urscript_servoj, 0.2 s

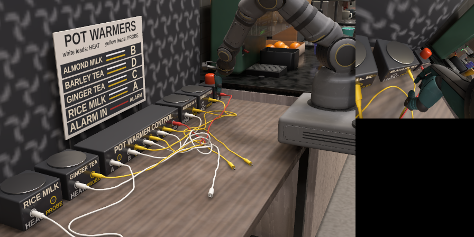R joints -34 43 -49 114 6 11 60, 502 -135 899, 9 4 -100, 46 -89 0, 12, tips 14 22 90, 14 57 91, 6 36 62. Torso joints 592. Base. Camera -131 1318 1358, 46 -82 -33, -88 -48 -2
servoj([-0.5912, 0.7551, -0.8542, 1.9911, 0.0971, 0.1859, 1.0422])
rq_move(218)
set_thumb([0.014, 0.022, 0.090])
set_index([0.014, 0.057, 0.091])
set_middle([0.006, 0.036, 0.062])
set_torso([0.592])
set_base([0.000, 0.000, 0.0000])

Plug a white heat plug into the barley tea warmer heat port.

servoj([-0.8131, 0.6645, -0.8998, 2.1541, 0.0622, 0.1004, 1.0264])
set_middle([0.006, 0.037, 0.061])
